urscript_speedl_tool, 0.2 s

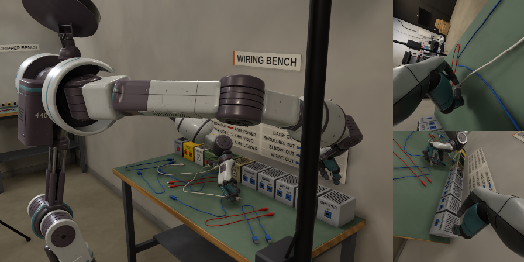R 487 532 1235, 36 92 14, -36 0 93, 14, tips 21 34 153, 23 83 155, 8 54 93. L 165 714 1444, 51 83 -22, 37 2 93, 2, tips 24 -42 132, 27 -74 135, 9 -56 78. Base. Camera 739, 0 27 96, 100 2 0

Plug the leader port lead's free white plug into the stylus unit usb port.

speedl(in_tool([0.000, 0.000, 0.000, 0.00, 0.00, 0.00]), a=5) # right
rq_move(225) # right
set_thumb([0.000, 0.000, 0.000]) # right
set_index([0.000, 0.000, 0.000]) # right
set_middle([0.000, 0.000, 0.000]) # right
speedl(in_tool([-0.017, 0.000, -0.032, 0.00, 0.00, 0.00]), a=5) # left
rq_move(254) # left
set_thumb([0.000, 0.000, 0.000]) # left
set_index([0.000, 0.000, 0.000]) # left
set_middle([0.000, 0.000, 0.000]) # left
set_base([0.000, 0.000, 0.00])
